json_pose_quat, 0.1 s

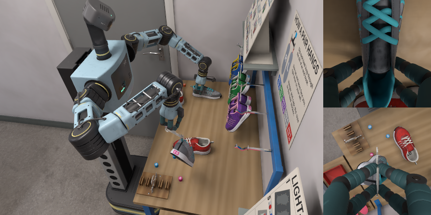R 396 -214 1156, -6 8 -99, 41 91 4, 0, tips 19 -5 131, 19 7 130, -19 7 130, -19 -6 130. L 422 417 825, -19 0 -98, -3 -100 0, 34, tips 18 26 129, 19 -24 130, -19 -22 129, -19 25 129. Base. Camera 581 -820 1835, -25 70 -67, 97 23 -12
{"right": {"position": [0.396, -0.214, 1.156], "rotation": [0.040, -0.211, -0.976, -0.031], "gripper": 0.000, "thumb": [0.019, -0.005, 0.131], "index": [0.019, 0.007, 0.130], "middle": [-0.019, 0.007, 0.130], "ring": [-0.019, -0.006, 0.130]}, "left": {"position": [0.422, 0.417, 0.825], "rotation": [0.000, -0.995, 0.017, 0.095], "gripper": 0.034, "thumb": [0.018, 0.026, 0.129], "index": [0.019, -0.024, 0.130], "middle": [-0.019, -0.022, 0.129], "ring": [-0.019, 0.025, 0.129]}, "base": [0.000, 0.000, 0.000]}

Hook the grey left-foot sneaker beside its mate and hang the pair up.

{"right": {"position": [0.396, -0.215, 1.156], "rotation": [0.039, -0.211, -0.976, -0.031], "thumb": [0.019, 0.018, 0.116], "index": [0.018, -0.031, 0.097], "middle": [-0.020, -0.030, 0.100], "ring": [-0.020, 0.027, 0.107]}, "left": {"position": [0.421, 0.416, 0.842], "rotation": [-0.012, -0.995, 0.031, 0.094], "gripper": 0.019, "thumb": [0.018, 0.010, 0.124], "index": [0.019, 0.005, 0.117], "middle": [-0.019, 0.007, 0.116], "ring": [-0.019, -0.007, 0.115]}, "base": [0.000, 0.000, -0.001]}
